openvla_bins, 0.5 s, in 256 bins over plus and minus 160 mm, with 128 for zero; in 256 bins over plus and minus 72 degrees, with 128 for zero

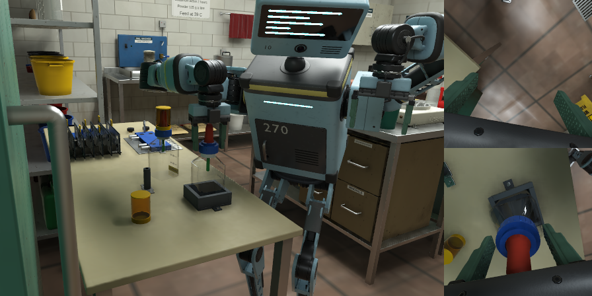R -39 -8 1045, -3 96 29, 93 -8 37, 70. L 391 -55 899, -4 96 29, 89 17 -42, 110. Base. Camera 472, 4 -96 -29

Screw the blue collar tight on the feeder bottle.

128 128 128 128 137 131 116 128 128 128 128 128 128 255 128 128 128
